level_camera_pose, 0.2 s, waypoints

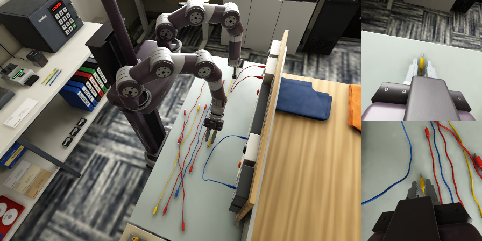R 42 1003 513, -26 75 -61, -92 -1 38, 23. L 269 1007 1070, 25 77 59, 92 0 -38, 23. Base. Camera 1031, -10 84 54, 99 12 0
R511751378474575439408499538023 L567752517525577559592500462023 B500500500

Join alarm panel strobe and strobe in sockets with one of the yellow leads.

R510752378474575439407499538023 L567753517525577559592499462023
